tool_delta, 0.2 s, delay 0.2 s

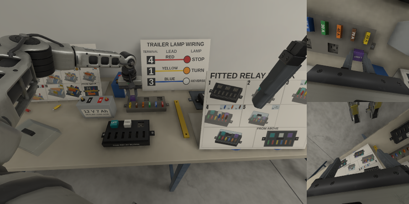R 231 122 117, 0 100 0, -94 0 35, 110. L -113 407 479, 0 100 0, -100 0 -4, 26. Base. Camera 448, 0 68 73, 100 0 0

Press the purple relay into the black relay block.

L505498463500500500490 B500500500
